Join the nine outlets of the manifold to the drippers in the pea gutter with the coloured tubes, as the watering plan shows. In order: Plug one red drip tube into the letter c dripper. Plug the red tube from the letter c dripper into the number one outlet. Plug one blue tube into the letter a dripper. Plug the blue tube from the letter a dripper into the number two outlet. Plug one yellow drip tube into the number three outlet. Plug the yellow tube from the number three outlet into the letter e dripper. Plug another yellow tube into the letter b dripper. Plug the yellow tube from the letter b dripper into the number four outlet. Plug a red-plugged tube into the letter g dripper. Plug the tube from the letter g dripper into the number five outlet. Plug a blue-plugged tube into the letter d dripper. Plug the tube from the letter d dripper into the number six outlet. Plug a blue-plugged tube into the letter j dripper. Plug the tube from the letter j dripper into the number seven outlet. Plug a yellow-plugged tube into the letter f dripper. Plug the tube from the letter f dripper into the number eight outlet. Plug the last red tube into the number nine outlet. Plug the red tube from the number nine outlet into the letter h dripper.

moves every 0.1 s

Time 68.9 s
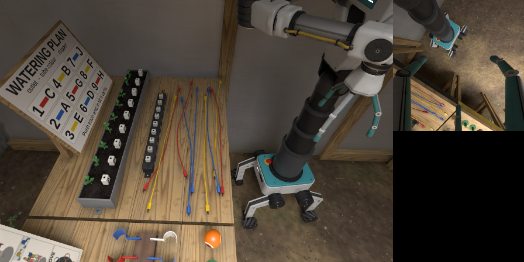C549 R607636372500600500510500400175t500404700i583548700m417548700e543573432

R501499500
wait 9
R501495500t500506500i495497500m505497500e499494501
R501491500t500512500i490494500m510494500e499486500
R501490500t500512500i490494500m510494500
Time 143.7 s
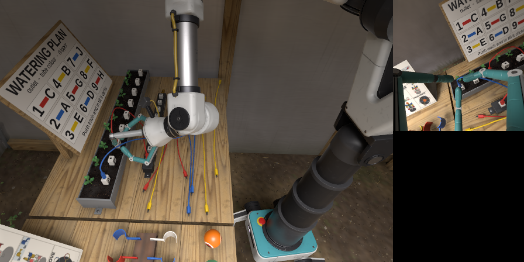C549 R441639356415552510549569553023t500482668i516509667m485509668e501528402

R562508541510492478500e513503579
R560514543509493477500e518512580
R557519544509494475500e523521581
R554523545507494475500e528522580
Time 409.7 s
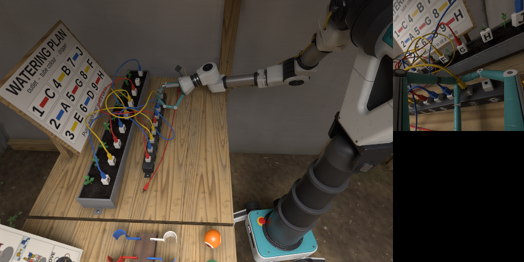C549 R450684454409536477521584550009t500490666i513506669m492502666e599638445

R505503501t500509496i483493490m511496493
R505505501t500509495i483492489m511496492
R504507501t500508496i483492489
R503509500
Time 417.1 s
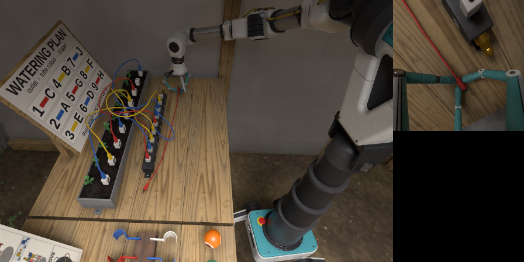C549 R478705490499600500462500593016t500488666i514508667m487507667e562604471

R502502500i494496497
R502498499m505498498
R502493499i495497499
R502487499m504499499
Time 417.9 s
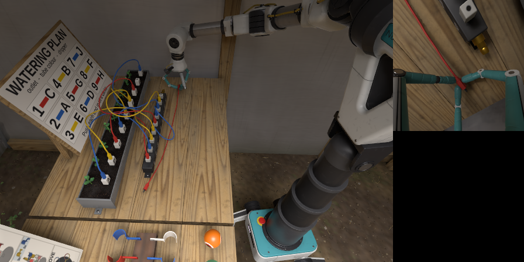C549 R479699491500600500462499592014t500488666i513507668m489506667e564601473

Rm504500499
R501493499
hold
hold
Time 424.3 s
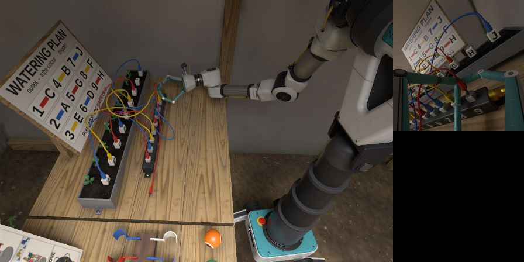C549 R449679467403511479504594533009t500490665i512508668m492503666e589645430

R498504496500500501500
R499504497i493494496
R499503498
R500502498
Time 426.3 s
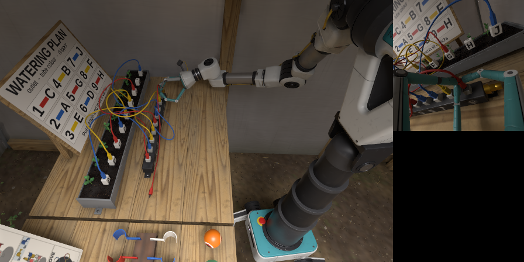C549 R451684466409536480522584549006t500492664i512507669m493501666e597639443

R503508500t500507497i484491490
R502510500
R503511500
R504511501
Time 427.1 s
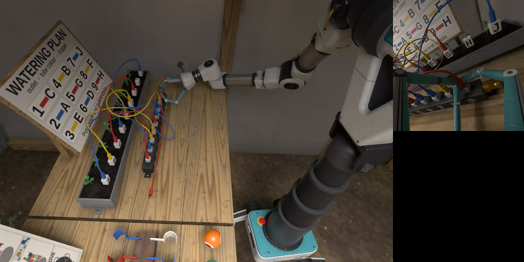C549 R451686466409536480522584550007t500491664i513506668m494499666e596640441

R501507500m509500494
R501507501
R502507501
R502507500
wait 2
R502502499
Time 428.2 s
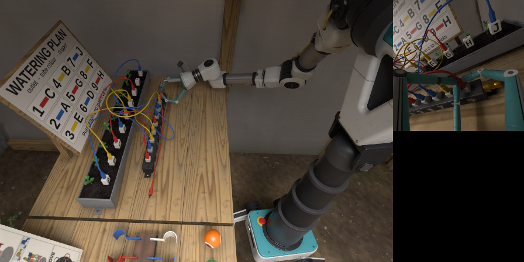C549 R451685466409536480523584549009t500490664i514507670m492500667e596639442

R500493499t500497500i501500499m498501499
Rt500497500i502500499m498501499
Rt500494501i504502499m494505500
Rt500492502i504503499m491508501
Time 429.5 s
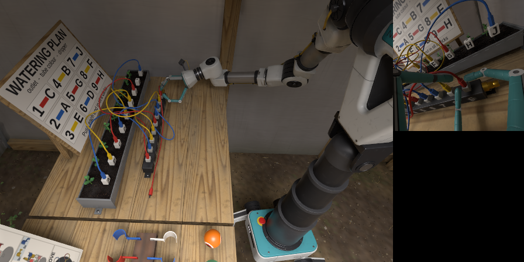C549 R454683466409536480523584549027t500480667i518510667m483509667e600639443

R534485506500501500500t500502500i498499500m502500500
R538482504497508502500t500502499i497499499m503499499
R538482498494516503500t500501500i498499500m502500500
R532484482486521504500i499500500
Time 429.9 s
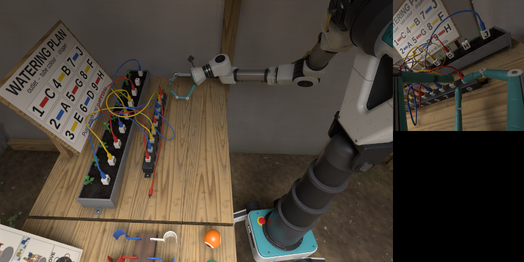C549 R464678468408535485525585546022t500482667i516509667m485509667e612638442

R523486466478522504500
R514489452471520503500
R508491443466518502500
R505492439465515500500
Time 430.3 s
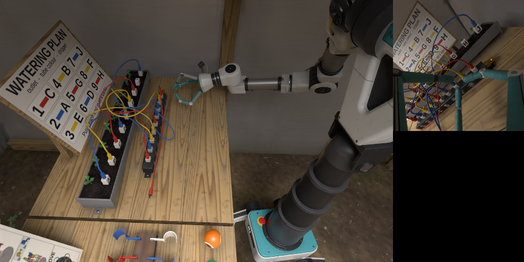C549 R470675457405530498529594516023t500482667i515509667m485509667e624639434

R503491436465511498500
R503491436467506495500e491448582
R504493437470502492500e475443586
R505495436474498487500e459441580
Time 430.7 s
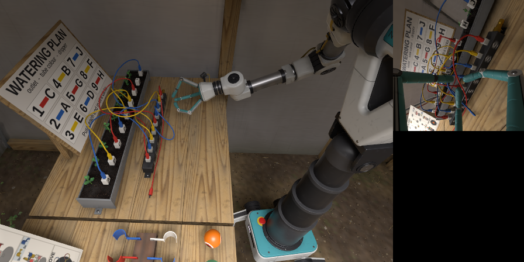C549 R470672437405532496532592478023t500482667i515509667m485509667e624626454

R505496432478494483500e446443569
R503498430480492478500
R499502432481493474500
R496506437481497471500e417456533
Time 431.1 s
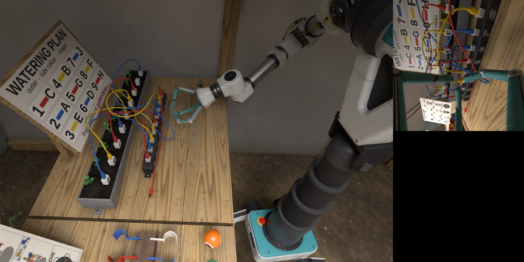C549 R471672414414546480551576460023t500482667i515509667m485509667e604609474

R493509441481501468500e424473514
R493511442481505466500e432491499
R492511441481509465500
R492511439483511464500
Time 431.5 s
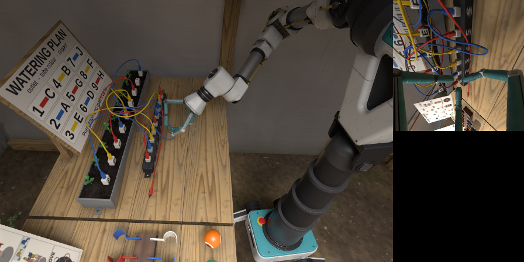C549 R468677396432567471569546444023t500482667i515509667m485509667e582605476

R491510437487512464500
R491509435492512463500
R491509434498511463500
R490508434504512464500
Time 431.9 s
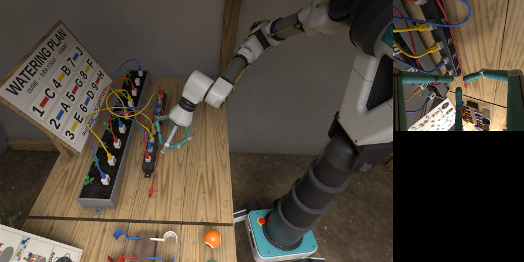C549 R466682377456585469571511430023t500482667i515509667m485509667e561613464

R489508434510512465500
R488510438514513469500
R486514443516513473500
R484519452516513480500
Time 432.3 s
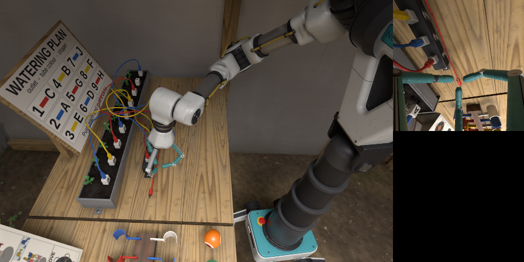C549 R464687359485597483561495421023t500482667i515509667m485509667e537619437

R482523460514513485500
R482525469511512490500
R484523476509511494500
R489517484506508497500
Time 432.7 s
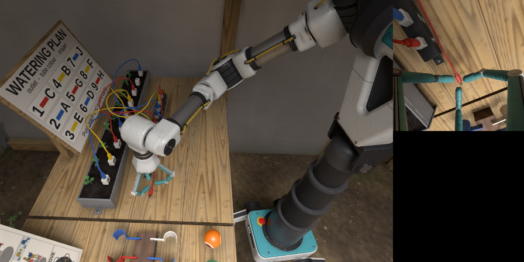C549 R459695349499600497550498413023t500482667i515509667m485509667e526619414

R494509490504504499500
hold
hold
hold
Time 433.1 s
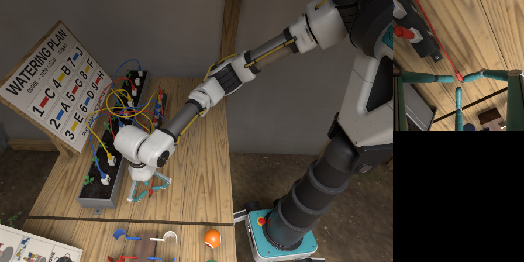C549 R457697346500600501547500412023t500482667i515509667m485509667e524619408

hold
hold
R501499500
R500500500
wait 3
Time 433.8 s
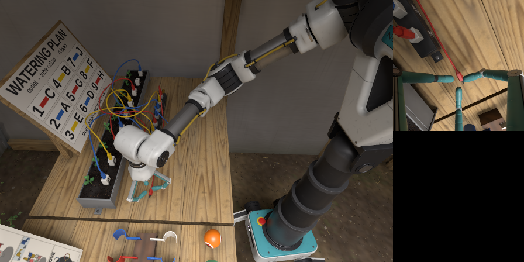C549 R457698347500600501547500412023t500482667i515509667m485509667e524619408

R501506501500501500500
R502513503
R502518504500502500500
R502519503
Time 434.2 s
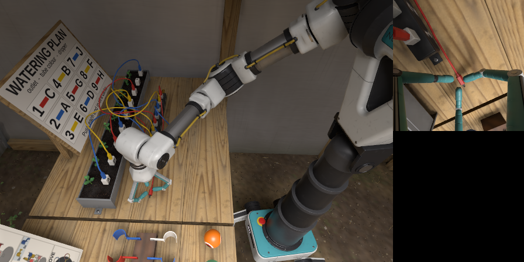C549 R457702348500600500546500411023t500482667i515509667m485509667e525620408

R502517501
R502514500
R502509500
R501504500
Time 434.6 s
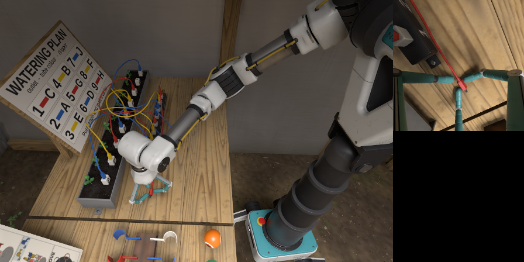C549 R457706348500600500545500411022t500483666i515509667m485509667e526621407

hold
Rt500501501i498499500m502498500
Rt500503502i496498501m503497501
Rm504497501
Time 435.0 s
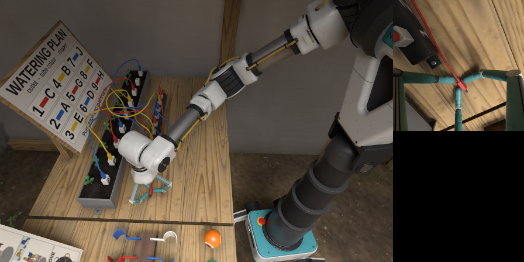C549 R457705348500600500545500411018t500485667i513508667m486507667e526621407

Rt500503501i501500500m499500500
Rt500504501m499501500
Rt500504501
Rt500504501
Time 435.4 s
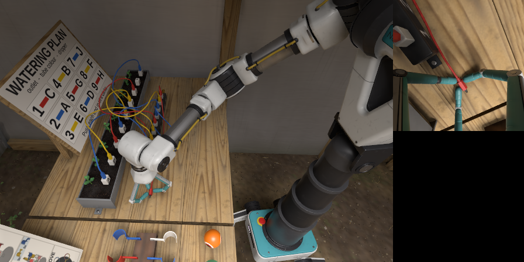C549 R456706348500600500545500411016t500490666i515509667m486508667e525621407

Rt500499501i498499500m502499500
Rt500501499i495497498m505498498
Ri494497498m505497498
Rt500502499
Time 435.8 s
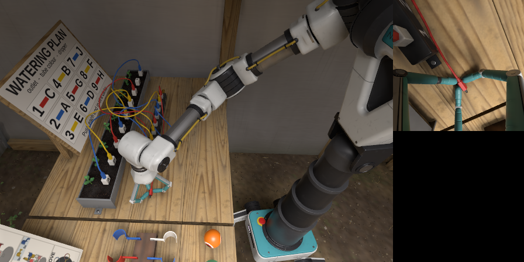C549 R457706348500600500545500411013t500490665i514508666m488506666e526621407

R502498499m503499499
R502493499
R502487499
R501481499t500502500m504499499
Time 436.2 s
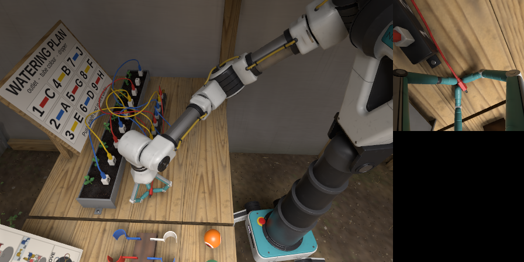C549 R457704348500600500545500411013t500490666i513508667m488506666e526621408

R501476499
R501474499
R501479499t500502499i495497498
hold
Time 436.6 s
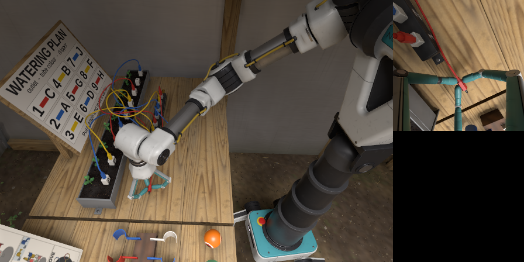C549 R457697348500600500545500411012t500491666i514508667m489505666e525619409

hold
hold
hold
R515496502500500501500t500503498i494497497m504499498
R530493505500499502500t500505497i491495495m507497496
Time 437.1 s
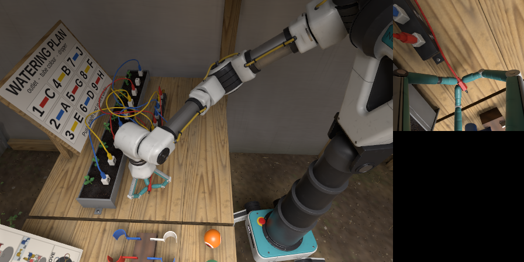C549 R457696348500600500545500411012t500491666i513508667m489505666e525619410

R549491509501499504500t500507497i490494495m508496496
R562488512501499505500t500506497i490494494
R574486514501499506500i490493494m507498497
R583484515501499507500t500505497i489493494
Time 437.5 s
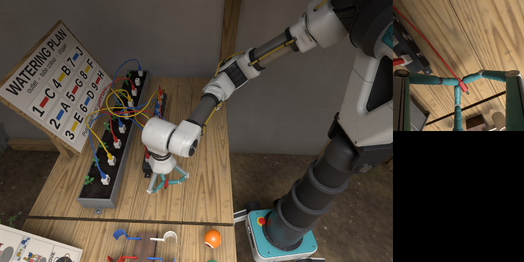C549 R471694351496600501546503411007t500493665i513509667m492502665e534624423

R589483517502499507500t500505498
R590482517502499507500
R582481521502498508500
R569478527502498510500
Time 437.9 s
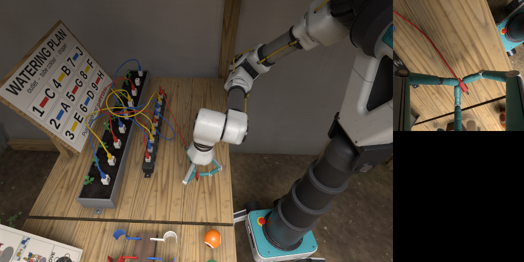C549 R500688357486599502547509412007t500494665i512509667m492502665e548628437

R543473540502497513500
R517468553503496516500
R494465564503495519500
R484465566503495520500
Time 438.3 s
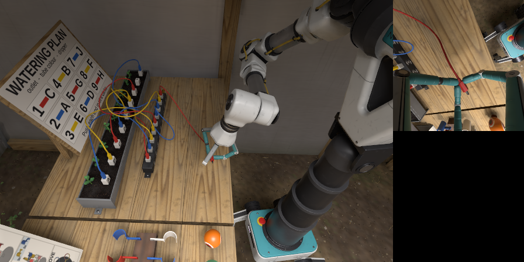C549 R509679371470595504548519414007t500494665i512509667m492502665e558622454

R485470553503496517500
R490478536502497512500
R493485522502498508500
R495490516502498506500
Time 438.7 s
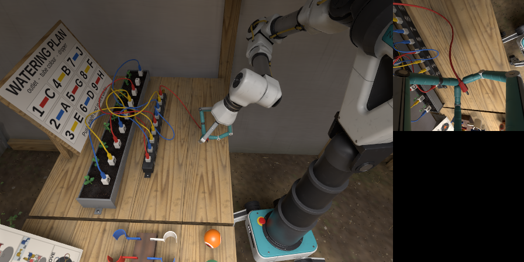C549 R504671386456590504547527416007t500494665i512509667m492502665e565610468

R495491514501499505500
R496491512501499505500e518491513
R495491510500499505500e535511504
R496491511500498505500e554531494
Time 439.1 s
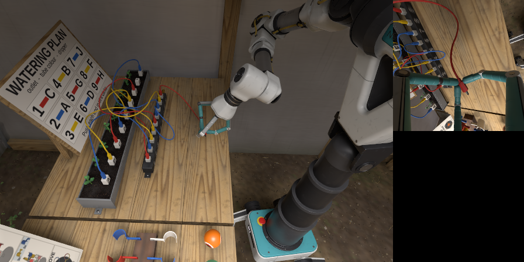C549 R501668390451587505547531417007t500494665i512509667m492502665e569608471

R496491512501499506500e566544483
R495490520502499507500e578550473
R491486530503498509500e592554457
R488484540504498511500e600553443
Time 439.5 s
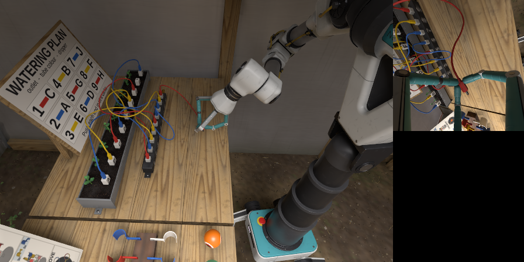C549 R499665395445584503547534419007t500494665i512509667m492502665e590623463

R486482551507496513500e591540445
R481484562511494514500e568510476
R474485569516491515500e545483510
R468487573518488515500e529464534
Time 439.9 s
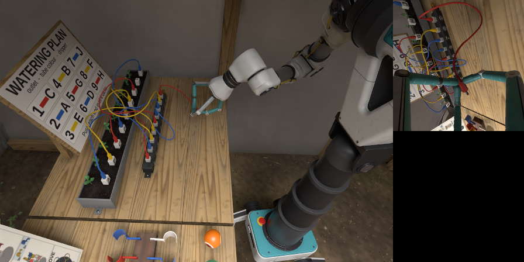C549 R492659412435575506547547425007t500494665i512510667m492502665e614631452

R465487573519487515500e521458540
R465488572520486515500e516459537
R465487571520487514500e512463531
R465488571521488514500e508469524
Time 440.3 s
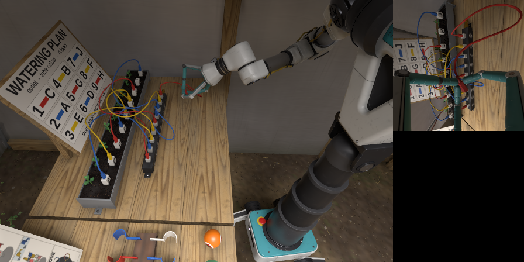C549 R481655436423563510548568444007t500494665i512510667m492502665e619618464

R465487571522489513500e504476518
R465488571523490513500e500484512
R465488571524490513500e496492507
R464489569524491513500
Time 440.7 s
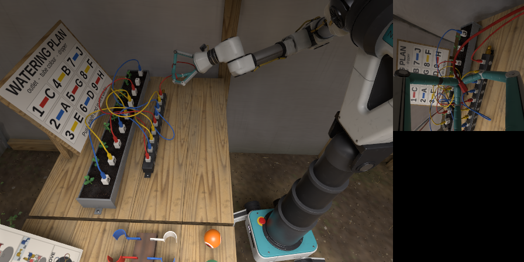C549 R469651459414549513543584468007t500494665i512510667m492502665e619611470

R461492564525491512500
R455499551526490512500
R447506537528490511500
R440514524529490510500
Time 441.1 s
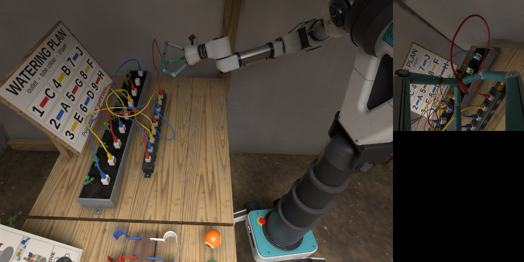C549 R455649477407534515534594497007t500494665i512510667m492502665e612616468

R436518514529490509500
R437520508528490508500
R443521504525491507500
R452523502520493505500
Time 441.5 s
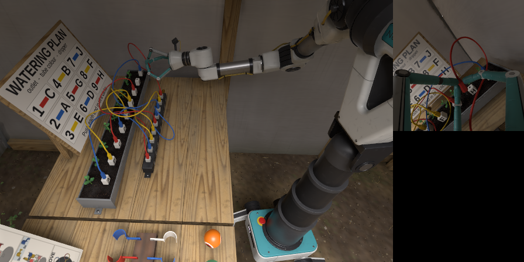C549 R435654482403521514524592530007t500494665i512510667m492502665e594631454

R463525501514495504500
R473525500509497502500
R482523499505498501500
R490515499
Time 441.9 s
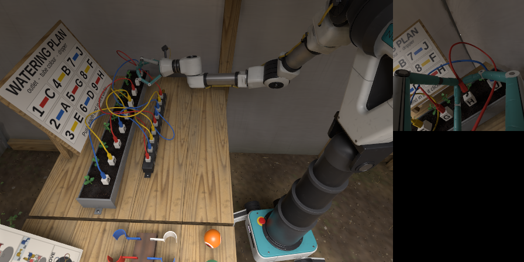C549 R424662483402516512520588542007t500494665i512510667m492502665e578639440

hold
hold
hold
hold
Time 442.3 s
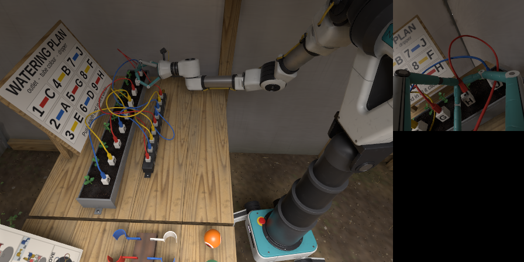C549 R423664483402516512520588543007t500494665i512510667m492502665e576639438

hold
R501498499500500501500
R502497499
R502496499
hold
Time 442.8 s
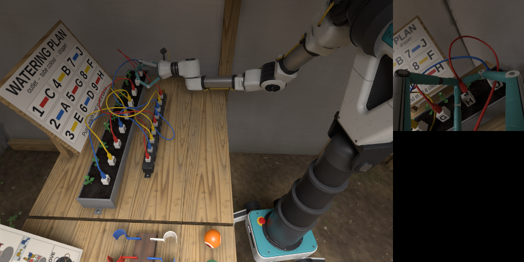C549 R423664483402516511519588543007t500494665i512510667m492502665e576640438

hold
hold
R496500494504499502500
R492502490507499504500i491492495m505499498
R491504489507499504500t500503499i492493496m505500499
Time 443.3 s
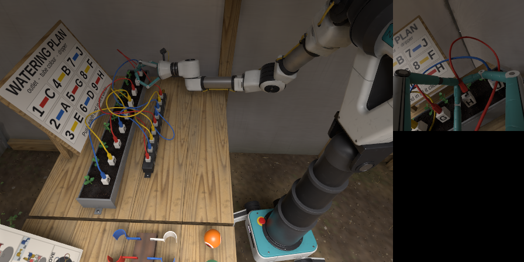C549 R422664482402514511518587545007t500494665i512510668m492502665e574640435

R493504492i493493496m504500499
R496503496
R498503498501500501500t500503499m503501499
R498503499i493494496
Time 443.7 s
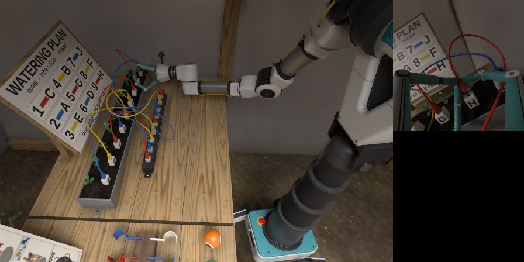C549 R420666480401511511515586549007t500494665i512509668m492502665e570642430

R499504498t500502499
R500504499
R502503499
R503502499500500501500e497500499
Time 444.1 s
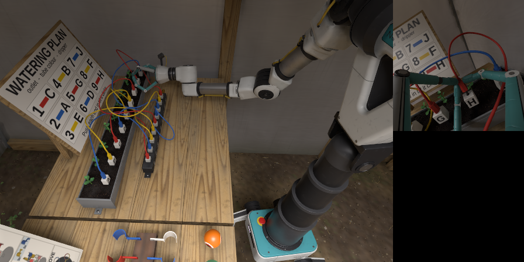C549 R419667480401511511515586549008t500493666i512509668m492502665e569642429

R505502499500500502500t500503499i494495496e498501497
R506501499500500503500e497501494
R507501499501500504500e497502492
R507501500501500504500t500503499
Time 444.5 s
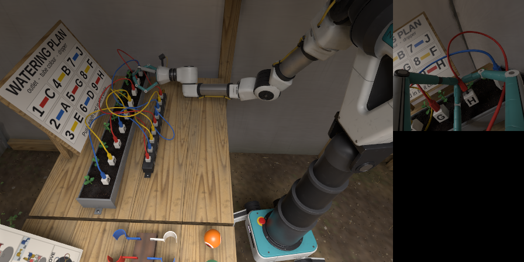C549 R420667480401509511513586549008t500493666i513508668m492502665e569642428

R507501500
R506501500500500498500
R504501500499500493500
R503500500499500489500
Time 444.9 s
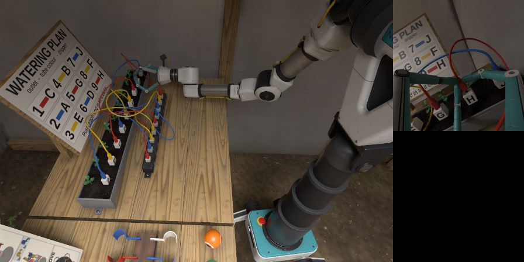C549 R421667480401509511514586550008t500492666i513508668m492502666e570642429

R503500500498501487500
R503500500498500485500
R503500499499500486500
R504500500499500489500
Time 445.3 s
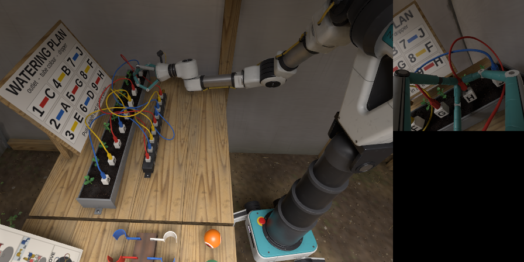C549 R421668480403524511526584548008t500493666i513508668m492502666e576636444

R504501499
hold
hold
hold
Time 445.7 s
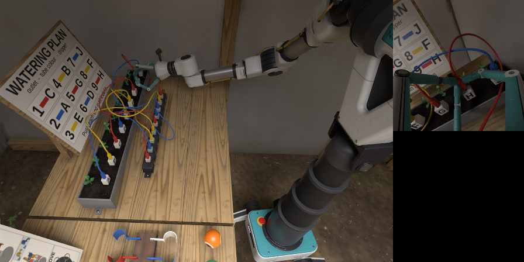C549 R422669480405529511531583547008t500493666i513508668m492502666e577631452

hold
hold
R502501500t500506497i490494494m506499497
R502502500t500509495i485491491m510497494
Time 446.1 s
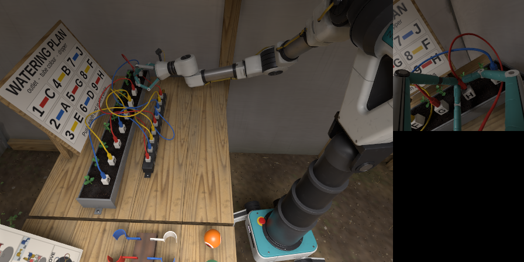C549 R422669480405529511531583547008t500493666i513508668m492502666e577631452

R502504500t500510494m511496493
R501506499i485491491m511497494
R501508499
R502510499
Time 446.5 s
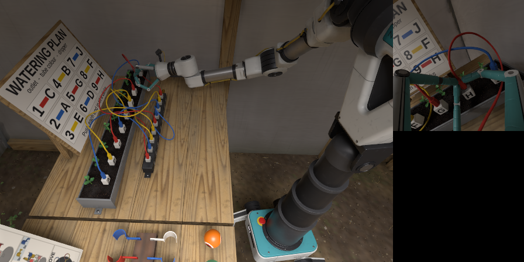C549 R422670480405529511531583547006t500493665i513507668m493500665e577631451

R503511500
R503511500
hold
R501507499
